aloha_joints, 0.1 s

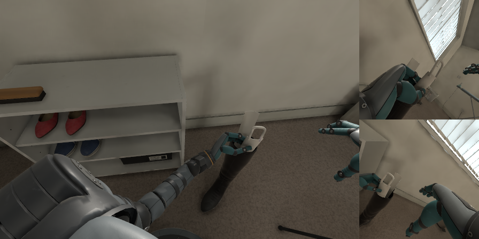R joints 86 61 -88 111 -114 37 -154, 510 -125 664, 25 18 -95, 78 55 31, 96, tips 15 -12 123, 21 106 124, 4 106 125, -13 107 122, -28 104 102. L joints 4 -1 -2 67 -35 39 108, 515 51 523, 51 -86 3, -80 -48 -36, 0, tips 17 -35 123, 22 -52 124, 3 -48 123, -12 -45 120, -28 -58 109. Torso joints 394. Camera 114 47 1032, 51 40 -76, 62 -79 0
[0.075, -0.009, -0.041, 1.173, -0.614, 0.674, 1.881, 0.00, 0.017, -0.035, 0.123, 0.022, -0.052, 0.124, 0.003, -0.048, 0.123, -0.012, -0.045, 0.120, -0.028, -0.058, 0.109, 1.496, 1.067, -1.539, 1.945, -1.987, 0.641, -2.686, 1.00, 0.015, -0.012, 0.123, 0.021, 0.106, 0.124, 0.004, 0.106, 0.125, -0.013, 0.107, 0.122, -0.028, 0.104, 0.102, 0.394]

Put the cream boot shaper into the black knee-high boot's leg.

[0.070, -0.005, -0.044, 1.187, -0.615, 0.666, 1.887, 0.04, 0.016, -0.033, 0.123, 0.022, -0.055, 0.124, 0.003, -0.051, 0.123, -0.013, -0.049, 0.120, -0.028, -0.062, 0.109, 1.496, 1.068, -1.539, 1.947, -1.988, 0.641, -2.685, 1.00, 0.015, -0.012, 0.123, 0.021, 0.106, 0.124, 0.004, 0.106, 0.125, -0.013, 0.107, 0.122, -0.028, 0.104, 0.102, 0.395]
